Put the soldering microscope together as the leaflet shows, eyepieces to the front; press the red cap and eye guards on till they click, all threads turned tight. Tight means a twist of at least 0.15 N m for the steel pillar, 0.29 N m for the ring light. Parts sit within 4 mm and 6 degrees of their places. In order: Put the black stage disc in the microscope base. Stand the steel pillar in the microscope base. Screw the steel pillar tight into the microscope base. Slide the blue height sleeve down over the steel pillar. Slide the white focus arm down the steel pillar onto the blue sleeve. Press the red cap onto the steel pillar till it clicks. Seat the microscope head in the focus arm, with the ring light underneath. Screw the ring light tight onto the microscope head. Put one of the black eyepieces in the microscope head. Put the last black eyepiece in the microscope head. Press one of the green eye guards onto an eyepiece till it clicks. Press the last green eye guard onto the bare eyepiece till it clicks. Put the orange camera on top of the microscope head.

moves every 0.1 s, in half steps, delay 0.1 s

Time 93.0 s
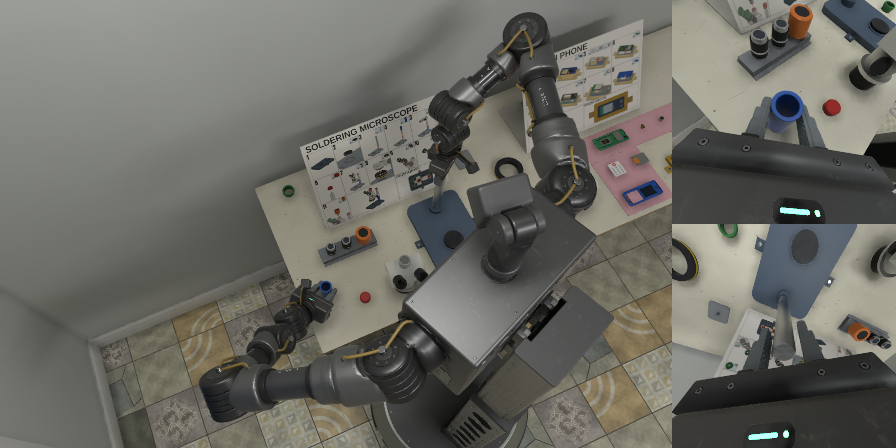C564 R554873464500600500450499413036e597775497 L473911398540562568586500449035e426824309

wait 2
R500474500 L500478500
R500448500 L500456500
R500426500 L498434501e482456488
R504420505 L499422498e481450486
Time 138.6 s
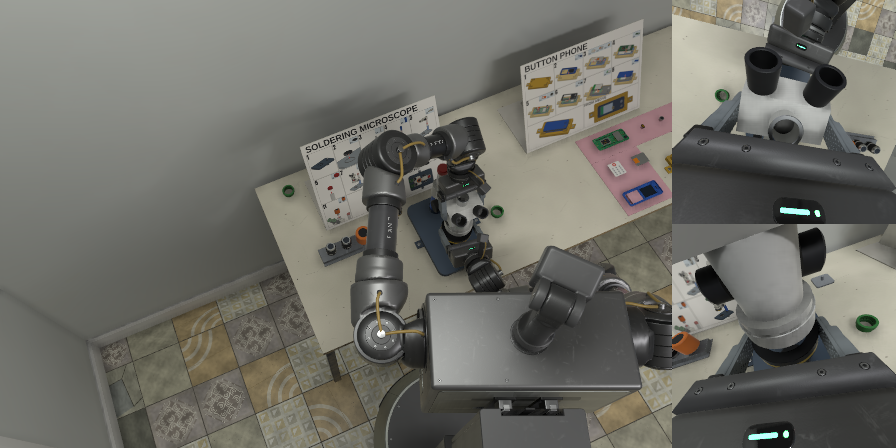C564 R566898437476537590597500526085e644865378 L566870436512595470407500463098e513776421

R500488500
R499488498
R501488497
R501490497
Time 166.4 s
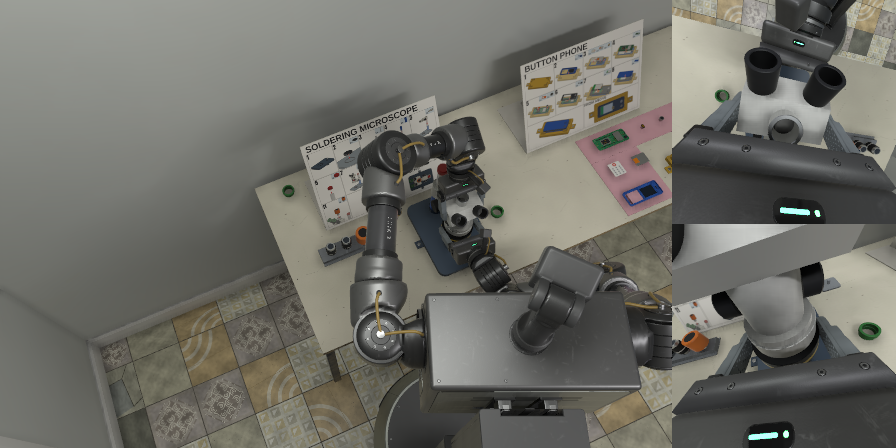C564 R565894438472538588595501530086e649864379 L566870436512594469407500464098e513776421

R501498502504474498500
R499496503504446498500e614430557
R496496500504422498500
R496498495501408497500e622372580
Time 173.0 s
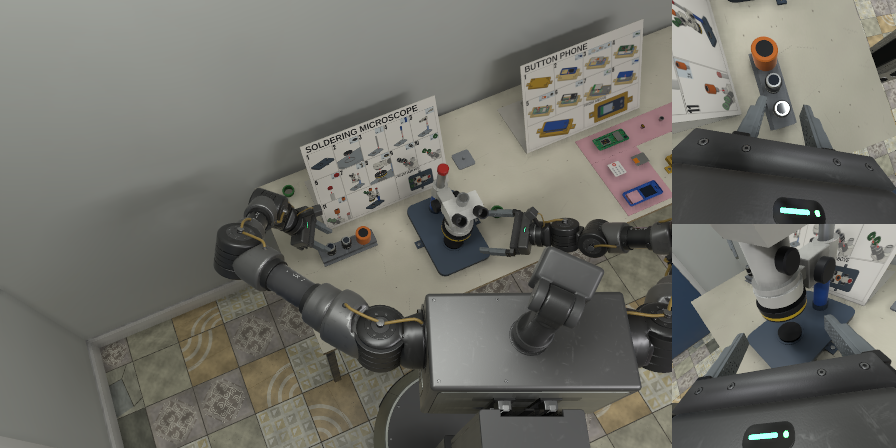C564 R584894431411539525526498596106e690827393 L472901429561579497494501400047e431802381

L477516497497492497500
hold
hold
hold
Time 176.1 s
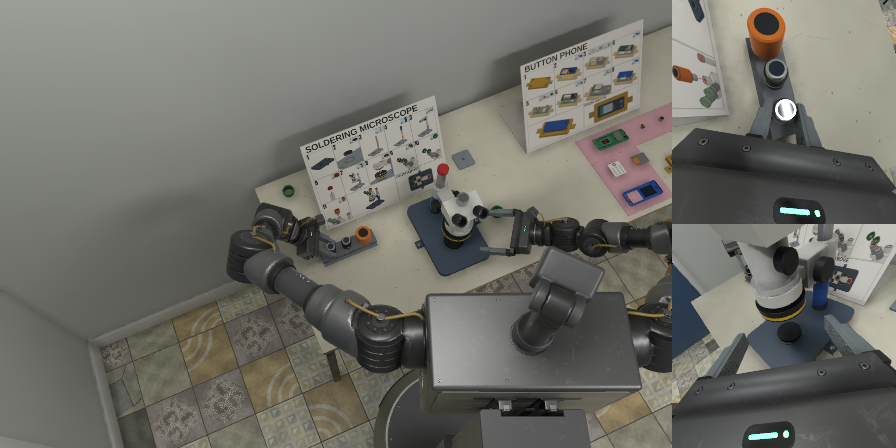C564 R584894431411539525526498597106e690827393 L476915429563578499499500400029e435813382

R500410500e528440510 L501428497501502502500
R502384499e533424510 L506418493501504502500
R500362500e535414506 L513414485501512502500
R500358500e536410502 L524414474501518502500
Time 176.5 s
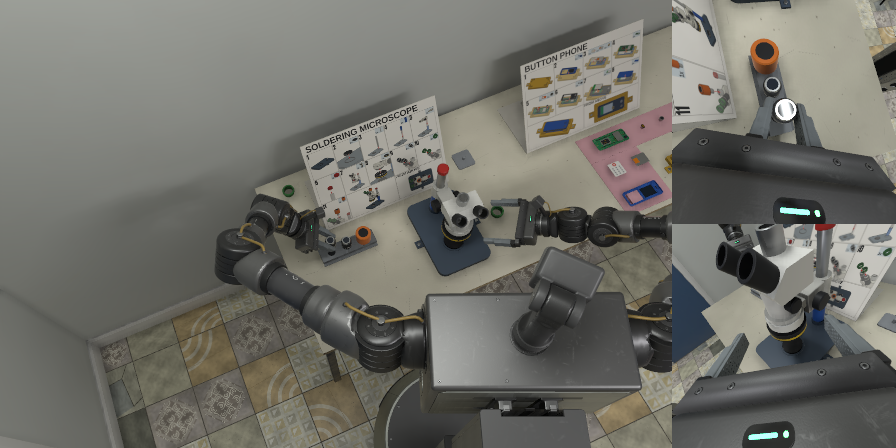C564 R584875431411539525526498596106e695817394 L477900428562578499497501400029e430805379

R500364500e527416501 L540410461500530504500
R502382499e522424499 L550406450500538504500
R501408497e514442498 L556402443500544504500
R502436499e508458499 L555402441499544503500
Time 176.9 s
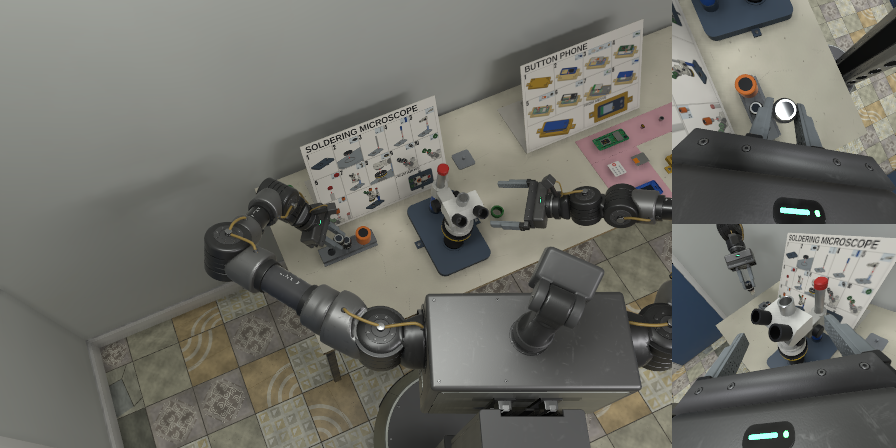C564 R584850431411538525526498596106e701800394 L485882420558580487476501403029e427794377

R500468500 L555402441498544501500
L555402441497544499500
L558402442496546500500e522448530
L556404443495544498500e524444531
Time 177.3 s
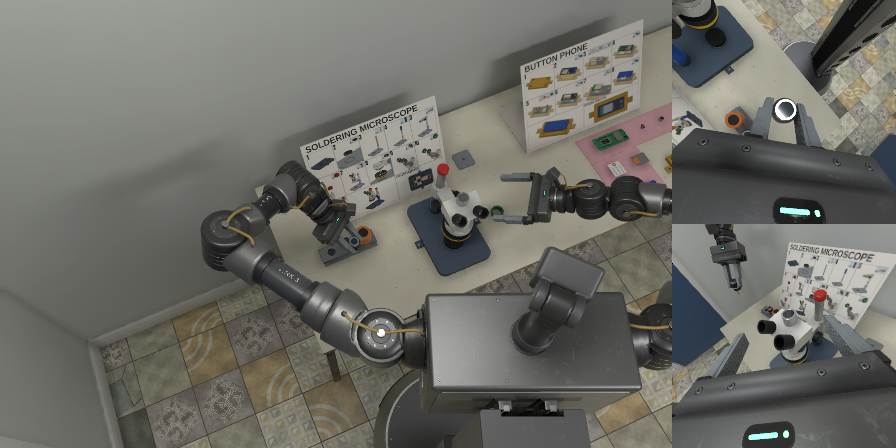C564 R584844431411539525526498596106e702795394 L495863408551581470449501414029e428784379

L555408446496542495500e528446529
L550414450495538493500
L539432459496530495500
L525452472497522497500
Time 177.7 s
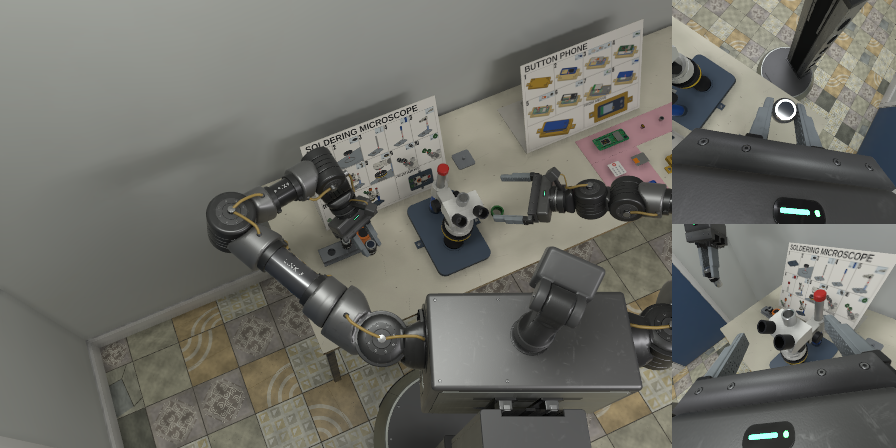C564 R584844431411538525526498597106e702795394 L506845398542579456427500431029e433774384

L513474485497512497500
hold
hold
hold
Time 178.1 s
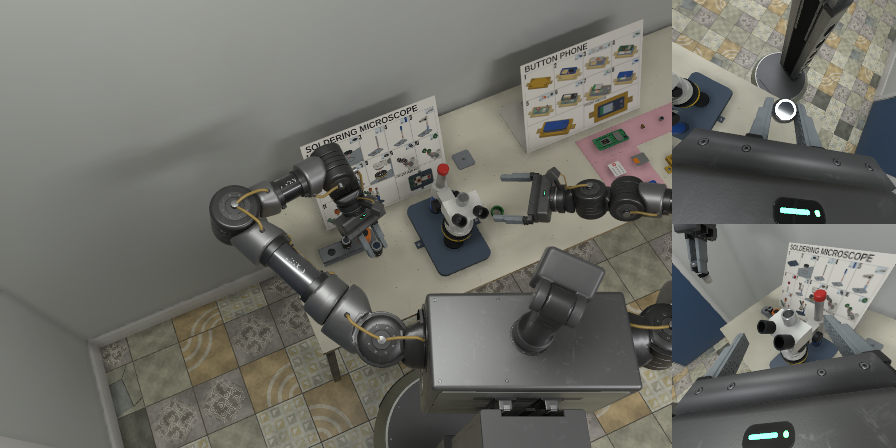C564 R584844431411538525526498597106e702795394 L508841395540578451423500437029e435770386

hold
R500502500 L500502500
R500508500e500508500 L500508500e500508500
R500518500e500520500 L500520500e500518500
R500530500e500530500 L500530500e500530500
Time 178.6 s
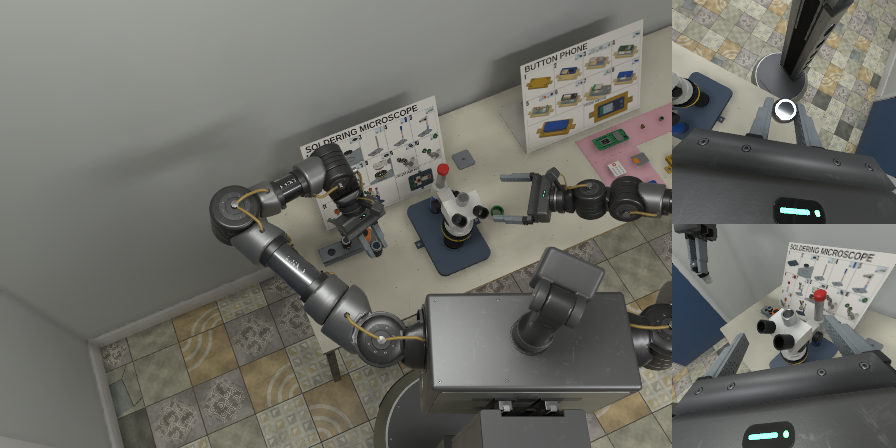C564 R584844431411538525526498597106e702795394 L508841395540578451423500437029e435771386

R500540500e500540500 L500540500e501538502
R500546500e498544501 L500546500e501542502
R500548500e498544501 L502546499e501542502
R500544500e500542500 L500542500e500542500
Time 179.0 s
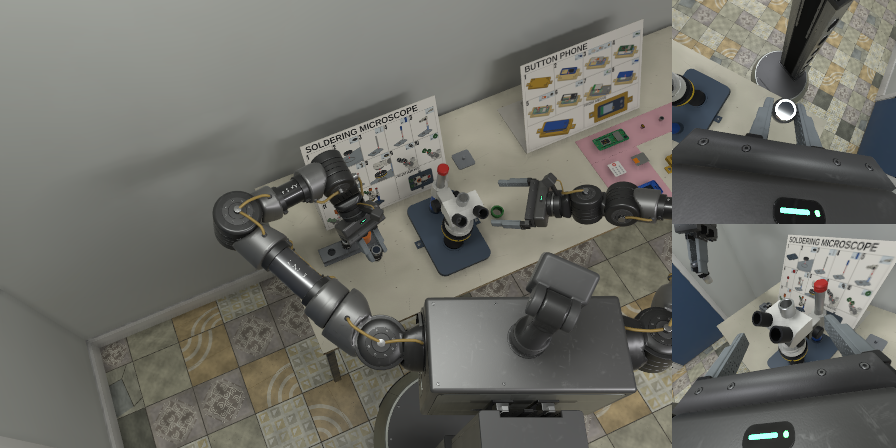C564 R584852431411538525526498597106e702803394 L508849395540578451423500437029e435778387

R500540500e500542500 L500540500e500540500
R499540498e500542500 L500542500e500542500
R500540500e500540500 L500540500e500542500
R500540500e500540500 L500540500e500540500
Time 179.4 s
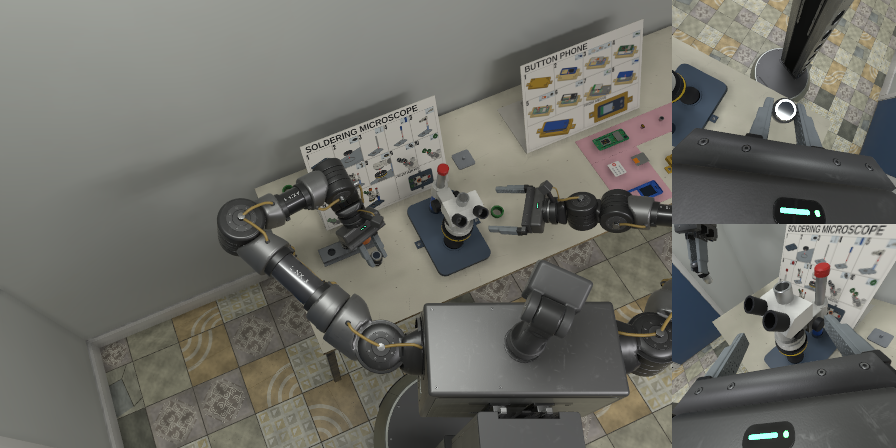C564 R584861431411538525526498597106e701811394 L508858395540578451423500437029e435786387

R500538500e500538500 L500538500e500538500
R501540497e500540500 L500538500e500538500
R502540499e500540500 L499540498e500540500
R500538500e500538500 L499538498e499540498
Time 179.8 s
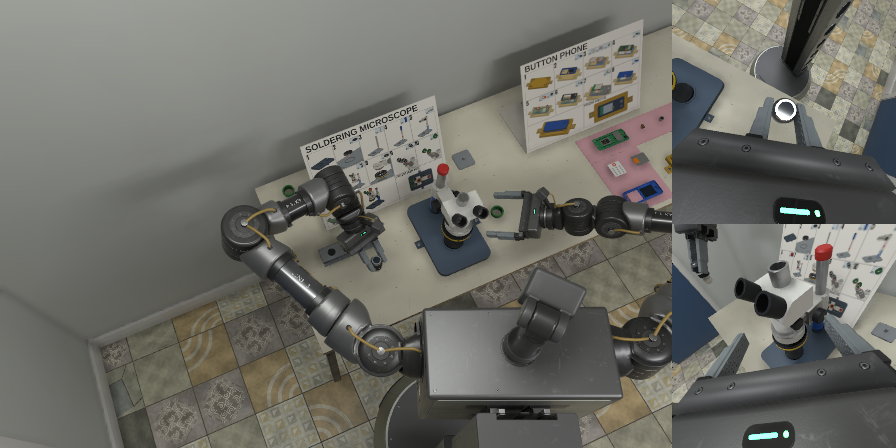C564 R584869431411538525526498597106e701819394 L508866395540578451423500437029e435794387

R500540500e500540500 L500540500e500540500
R500540500e500542500 L500540500e500540500
R500540500e500542500 L500540500e500540500
R500538500e500540500 L500538500e500540500
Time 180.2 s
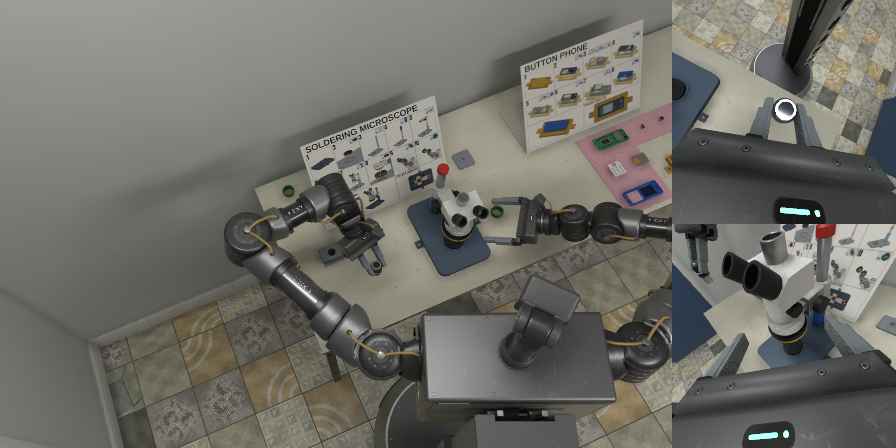C564 R584877431411538525526498597106e702827394 L508874395540578451423500437029e435802387

R500538500e500540500 L500538500e500540500
R500538500e500538500 L500538500e500540500
R500540500e500540500 L500540500e500540500
R500540500e500540500 L500540500e500540500
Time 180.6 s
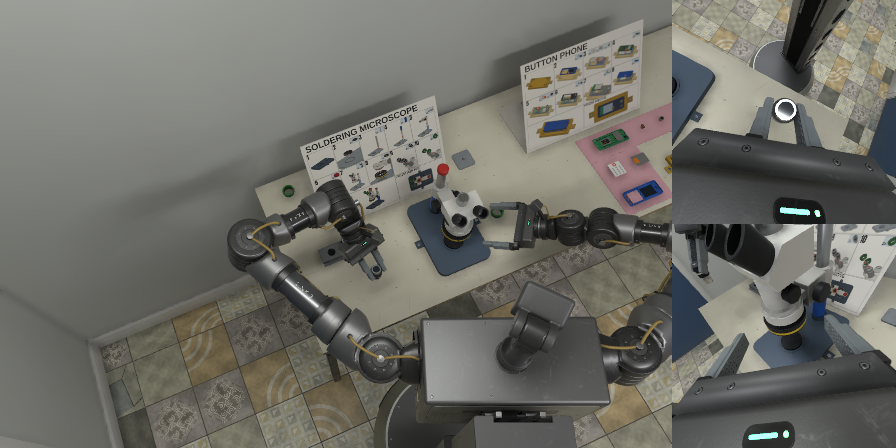C564 R584885431411538525526498597106e702835394 L508882395540578451423500437029e435811387

R500540500e500540500 L502538499e500540500
R500540500e500540500 L502540499e500540500
R499540498e500540500 L500540500e500540500
R499540498e500540500 L499540498e500540500
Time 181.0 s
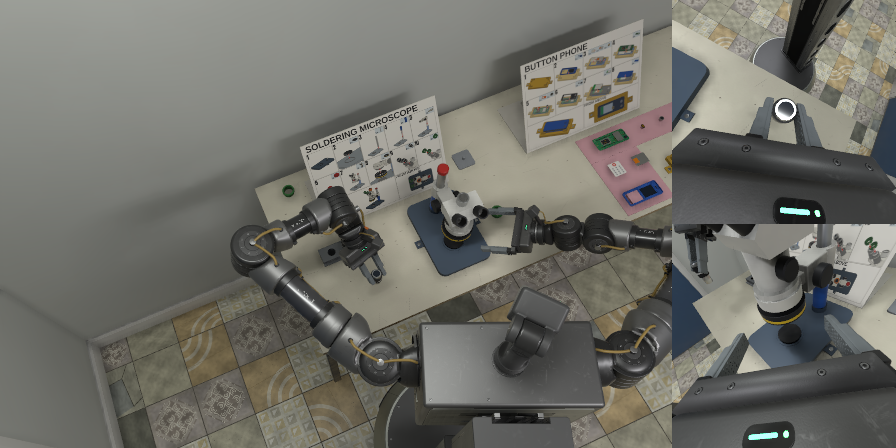C564 R584893431411538525526498597106e701843394 L508890395540578451423500437029e435819387

R500534500e500536500 L499534498e499536498
R500530500e502532499 L500530500e499534498
R502524499e502528499 L500522500e501530497
R502514499 L500512500
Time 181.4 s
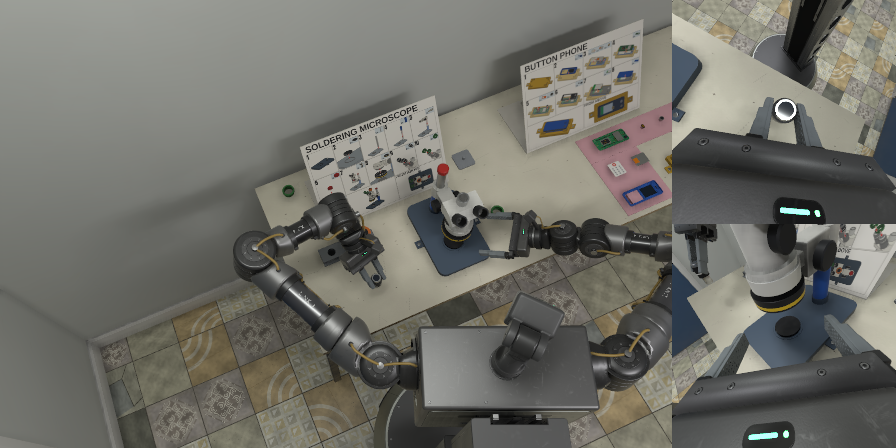C564 R584900431411538525526498597106e702850394 L508897395540578451423500437029e435826387

hold
L500500500
hold
hold
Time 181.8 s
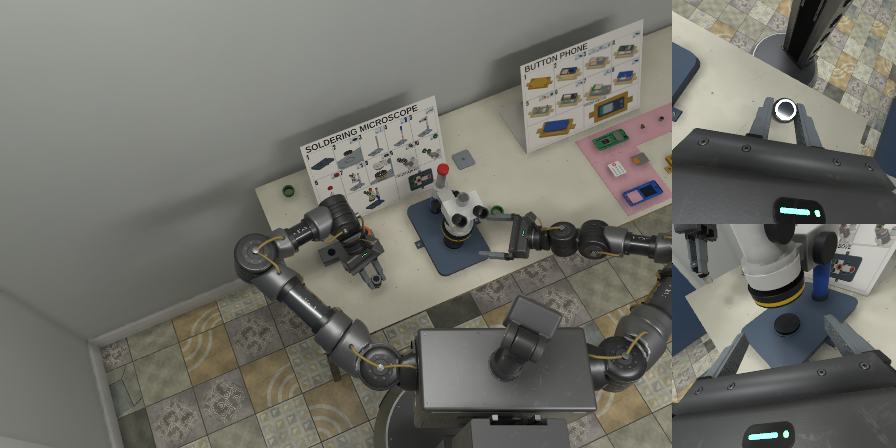C564 R584901431411538525526498596106e702852394 L508899395540578451423500437029e435828386

hold
L517482504505496502500
L536462508512492503500
L558438514519488505500
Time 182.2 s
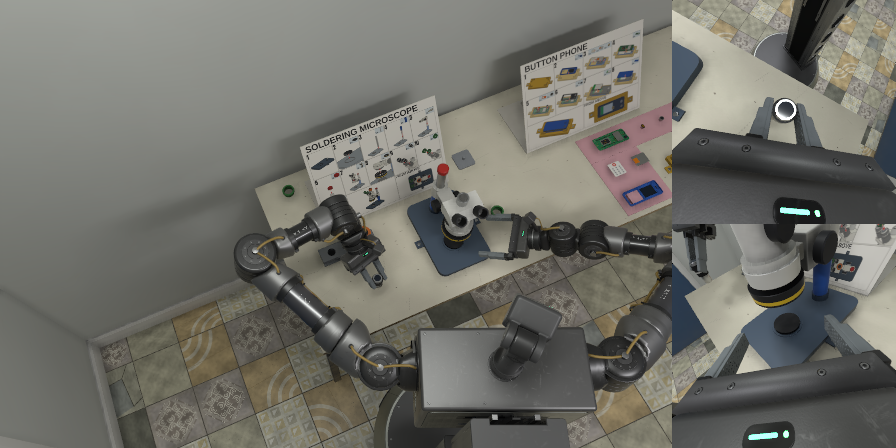C564 R584902431411538525526498597106e702852394 L510897396540579454424501435029e435828386

L573424516524486505500
L581412521528484503500
L584410522528482503500
L586408521529482502500e547426512
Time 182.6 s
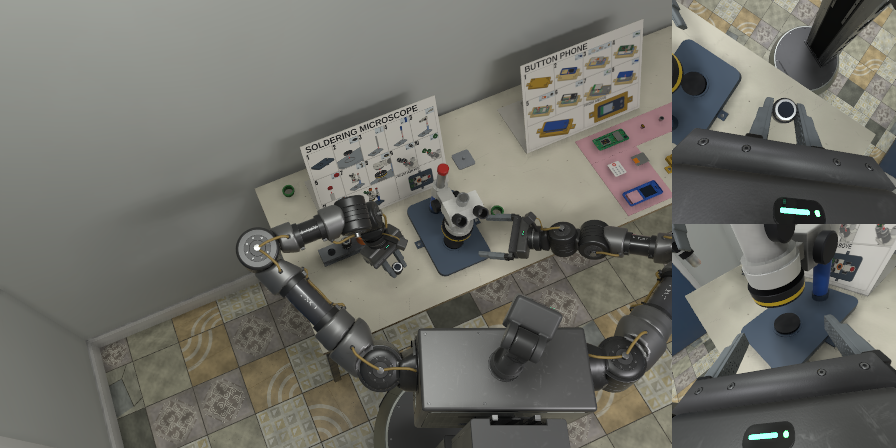C564 R584902431411538525526498597106e702852394 L524881399541587472430510429029e439820388

L585408520530482504500e558418512
L586408521530482504500e568412512
L589408524529480502500e576412510
L593412527531480502500
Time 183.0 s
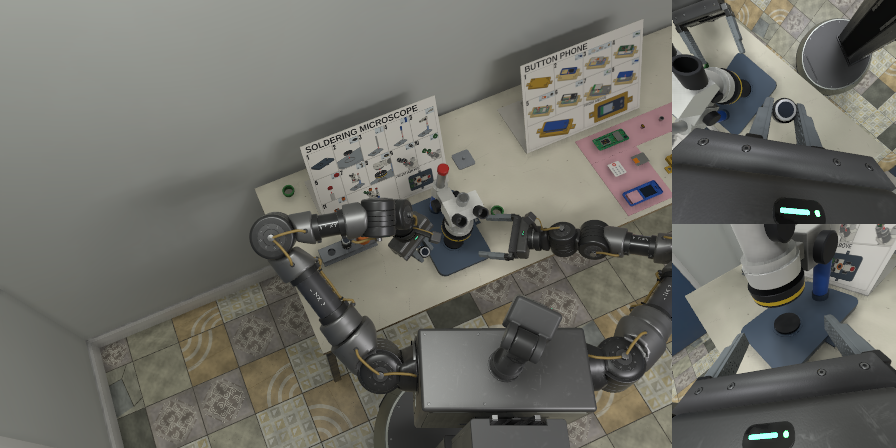C564 R584902431411538525526498597106e702853394 L541863404540592496439523424029e450804391

L594422531534480503500
L597444536534478503500
L594466540534478503500
L570498535527484501500
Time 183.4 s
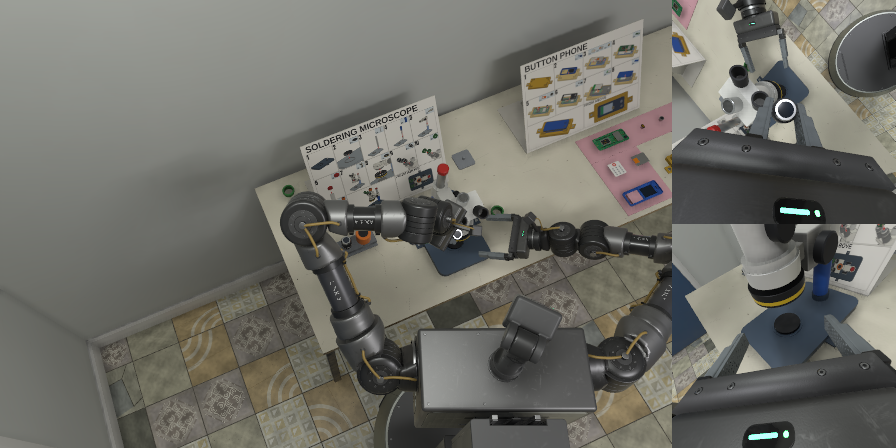C564 R584902431411538525526498597106e702853394 L560850410537590522450539423029e469787392

L541518528518490501500
L513520516
L501510506
hold
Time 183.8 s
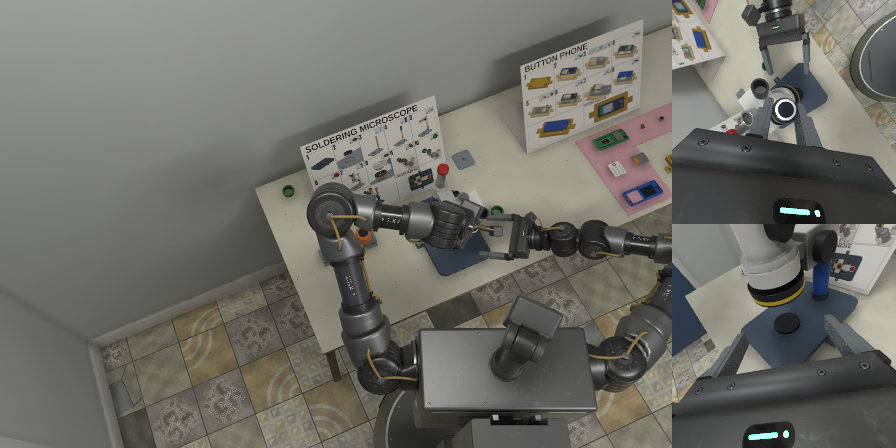C564 R584902431411538525526498597106e702853394 L568851415534588533454547424029e483783395

hold
hold
hold
hold
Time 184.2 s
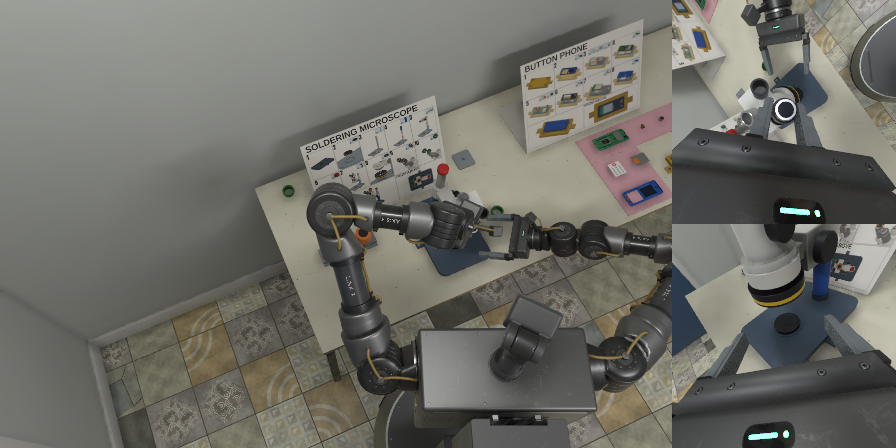C564 R584902431411538525526498597106e702853394 L568852415534588533454547424029e483783395

L498502501
L495504504503500501500
L494506507e498498496
L494506507
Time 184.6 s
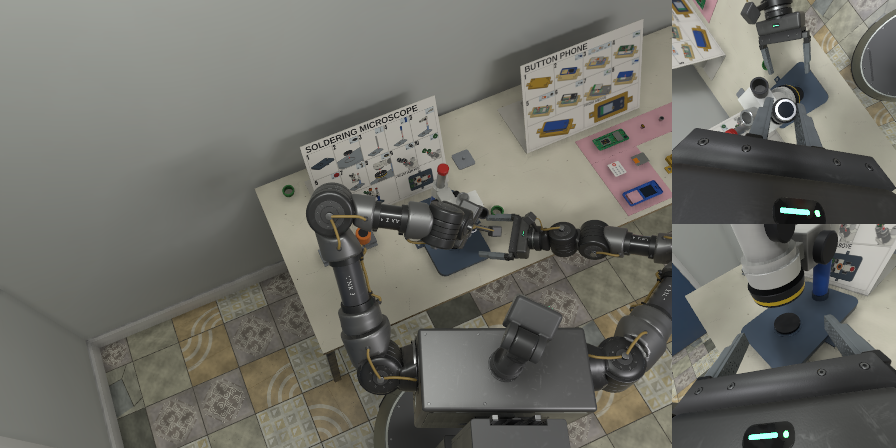C564 R584902431411538525526498597106e702853394 L567852416534588534454547425029e483783395

L496508506
L498508505
L497508508
L497508508
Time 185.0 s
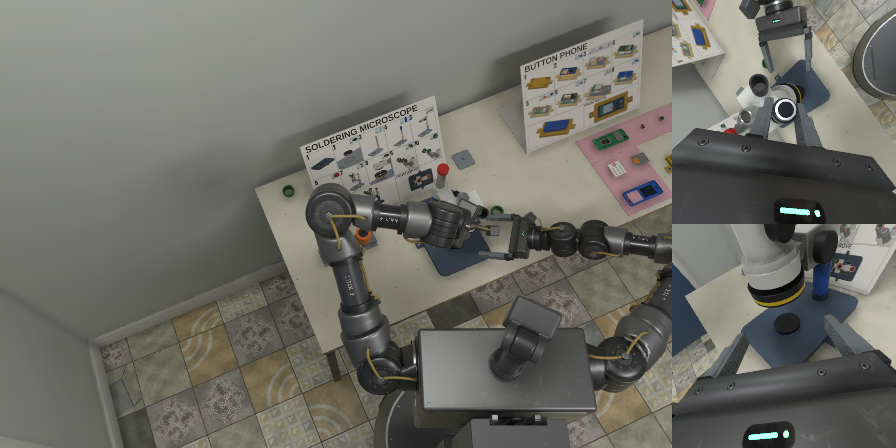C564 R584902431411538525526498597106e702853394 L567854417534588534454547425029e482784395

L496508506
L498508505
L496508506
L497508508
